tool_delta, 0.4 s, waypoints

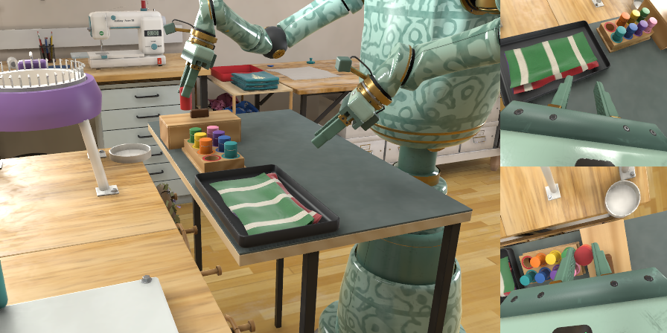R -165 277 1271, -35 93 -13, -36 0 93, 29. L 143 304 970, -69 71 16, 24 1 97, 39. Base. Camera 427, 0 35 94, 100 -1 0

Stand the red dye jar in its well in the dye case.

R488348510500501500496 L500500500 B500500500
